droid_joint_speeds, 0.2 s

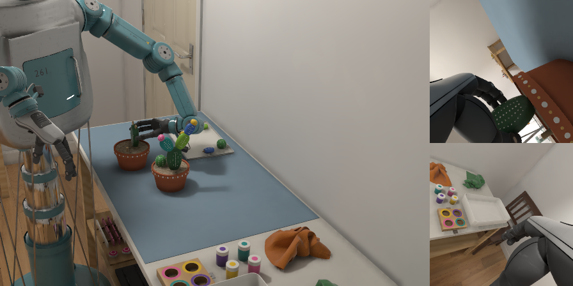R joints 33 51 -14 120 46 -93 31, 464 -326 360, 0 0 -100, 100 0 0, 96, tips 15 -12 123, 21 106 124, 4 106 125. L joints 47 43 -98 55 121 -114 121, 184 306 124, -56 -81 -19, 82 -57 0, 50, tips 16 -16 124, 24 -81 126, 7 -81 125. Torso joints 464. Base. Camera 1351 -1068 976, -46 77 -44, 85 53 3

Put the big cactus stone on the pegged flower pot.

[0.00, 0.00, 0.00, 0.00, 0.00, 0.00, 0.00, 0.00, 0.000, 0.000, 0.000, 0.000, 0.000, 0.000, 0.000, 0.000, 0.000, -0.02, -0.04, 0.00, -0.07, -0.01, 0.00, -0.04, 0.62, -0.004, 0.070, 0.016, 0.004, -0.035, 0.005, 0.002, -0.039, 0.008, 0.000, 0.000, 0.000, 0.00]
